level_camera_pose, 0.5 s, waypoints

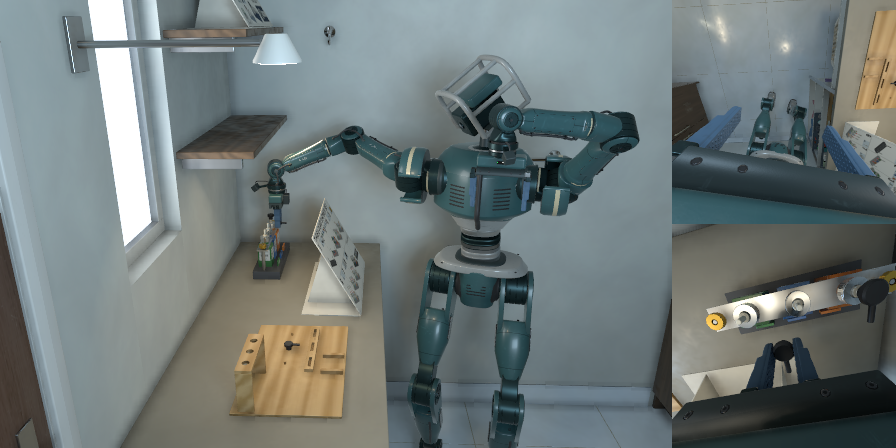R -224 703 1990, 0 100 0, 4 0 100, 24. L 391 421 1318, 0 100 0, -95 0 33, 110. Base. Camera 1683, 0 34 94, 100 1 0
R444676747500600500504500600024 L598605579500600500405500533110 B500500500

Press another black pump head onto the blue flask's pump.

R444676747500600500504500600000 L598606579500600500405500533110 B494497500
